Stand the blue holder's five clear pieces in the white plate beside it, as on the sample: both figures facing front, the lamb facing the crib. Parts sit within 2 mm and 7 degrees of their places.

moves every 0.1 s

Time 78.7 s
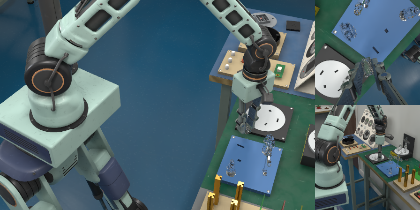C543 R558744491500600500413500451021e496613479

R509500519500519499500
R508500519500519499500
R508500519500519500500
R509500519500519500500
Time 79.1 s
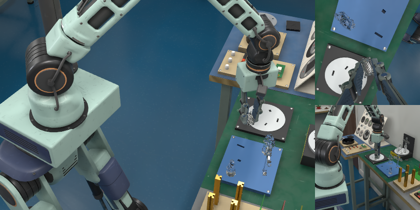C543 R561744499500600500402500478021e497615486

R509501519500520500500
R508500519500519499500
R508500519500519499500
R508500518500519500500
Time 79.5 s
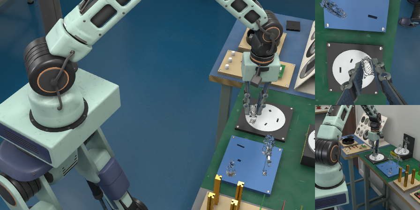C543 R565744507500600500400500508021e498619494

R508500518500519500500
R507500517500519500500
R507500516501519499500
R505502512501518499500
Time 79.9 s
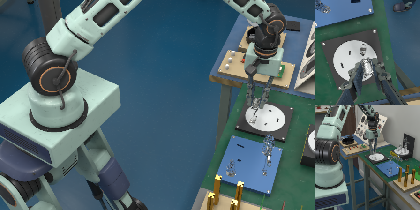C543 R568744515500600500407500537021e499623500

R504505508500518500500
R502511505500516500500
R501516502500512500500
R501513500500507500500
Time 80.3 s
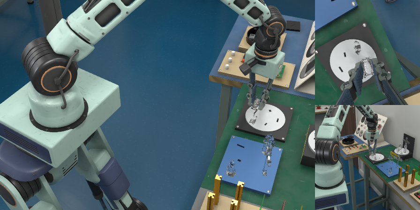C543 R570748517500600500418500558021e500627504

R500507500
R500503500
hold
hold
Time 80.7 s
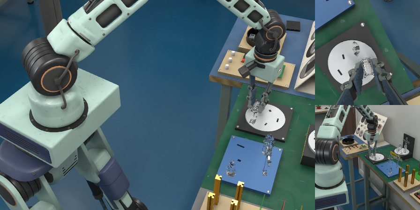C543 R570750517500600500420500560021e501628504

hold
R500500500
R499502500
R499503500
R500503500
R500503500
